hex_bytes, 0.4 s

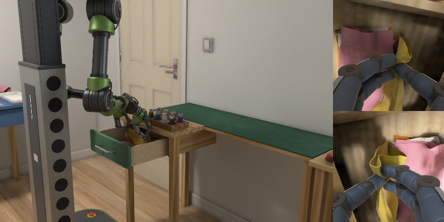R -121 597 1846, 16 98 13, -77 21 -60, 0, tips 0 -12 143, 12 -1 144, -12 -1 145. L -241 597 1970, 16 98 13, 70 -21 68, 0, tips 0 16 143, 12 2 144, -12 3 144. Base. Camera 1337, 0 24 97, 100 0 0

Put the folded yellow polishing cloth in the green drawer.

81298C8677C37F4804FFF8008008008008008008008008008186AE87C8508007FFFFF800800800800800800800800800800800800
